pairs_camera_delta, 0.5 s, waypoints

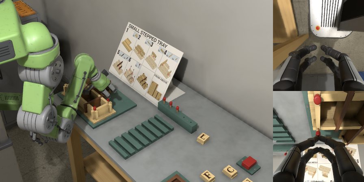R -124 10 1724, 38 50 78, -64 -47 61, 0, tips 17 -5 147, 18 8 147, -18 5 146, -18 -4 146. L -487 253 1891, 0 79 61, -82 35 -45, 9, tips 18 13 147, 18 -12 146, -18 -12 147, -18 13 146. Base. Camera 1980, 0 -79 -61

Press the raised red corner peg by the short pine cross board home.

R: position x=+0 y=+18 z=+14 rotation rx=-0.3 ry=+0.0 rz=+0.0 thumb thumb_x=+1 thumb_y=+33 thumb_z=-24 index index_x=+0 index_y=-45 index_z=-37 middle middle_x=+0 middle_y=-42 middle_z=-35 ring ring_x=+0 ring_y=+41 ring_z=-35 | L: position x=+0 y=+0 z=+0 rotation rx=+0.0 ry=+0.0 rz=+0.1 grip=+1 thumb thumb_x=+0 thumb_y=+0 thumb_z=+0 index index_x=+0 index_y=+0 index_z=+0 middle middle_x=+0 middle_y=+0 middle_z=+0 ring ring_x=+0 ring_y=+0 ring_z=+1 | base forward=+0 left=+0 turn_left=+0.0
